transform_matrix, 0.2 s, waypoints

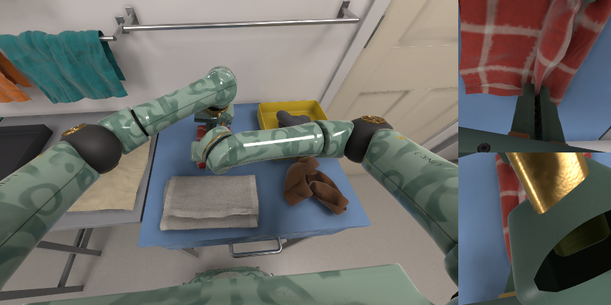R 481 29 838, 54 18 -82, 0 -98 -21, 4. L 587 23 837, 24 20 -95, -1 98 20, 3. Base. Head -5 55. Camera 172 -6 1282, 57 -5 -82, -9 -100 0
right matrix: 0.839 0.002 0.544 0.481 -0.114 -0.977 0.179 0.029 0.532 -0.212 -0.820 0.838; gripper: 0.004
left matrix: -0.970 -0.008 0.244 0.587 0.041 0.980 0.196 0.023 -0.240 0.201 -0.950 0.837; gripper: 0.003
base: 0.000 0.000 0.000
head: -0.087 0.961

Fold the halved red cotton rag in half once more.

right matrix: 0.839 0.003 0.544 0.481 -0.115 -0.977 0.182 0.028 0.532 -0.215 -0.819 0.837; gripper: 0.000
left matrix: -0.970 -0.006 0.244 0.587 0.044 0.979 0.201 0.023 -0.240 0.206 -0.949 0.835; gripper: 0.000
